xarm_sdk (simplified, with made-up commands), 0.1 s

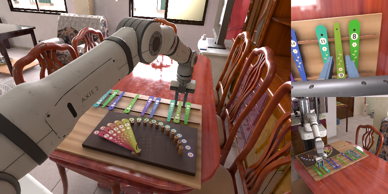R 789 -46 60, 0 0 -100, 26 -97 0, 28. Base. Camera 76 -258 513, 75 43 -51, 51 -86 3
arm.set_servo_cartesian([788.9, -46.0, 59.6, -179.9, 0.0, 15.0])
arm.set_gripper_position(213)
base.move(0.0, 0.0, 0.0)

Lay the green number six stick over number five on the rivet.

arm.set_servo_cartesian([790.1, -46.1, 40.3, -180.0, -0.1, 15.0])
base.move(-0.2, 0.0, 0.0)
